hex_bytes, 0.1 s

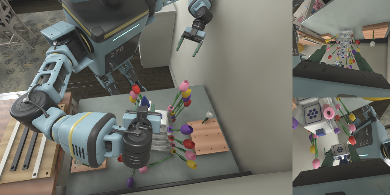R -19 464 247, 7 57 82, -100 -1 10, 43. L 205 546 640, -45 57 -68, 83 -1 -56, 90. Base. Camera 853, -3 85 53, 100 3 0

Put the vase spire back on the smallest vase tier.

852796831800800800B278008008008008008002F4800800800
